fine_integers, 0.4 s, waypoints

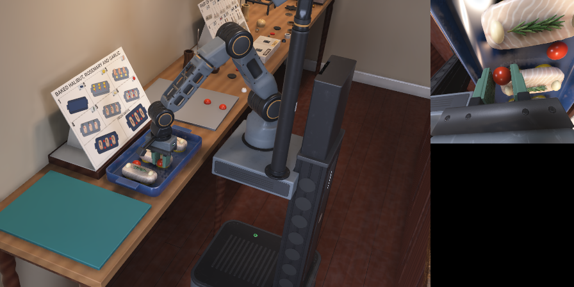R 312 337 938, 0 -1 -100, 100 1 0, 29. Base. Camera -406 1572 1993, 32 -76 -56, -90 -43 6
31168,33691,93838,22094,22261,-152,2887,0,0,0

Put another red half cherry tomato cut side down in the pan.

31141,34252,89938,22106,22328,-28,4187,-2,3,4
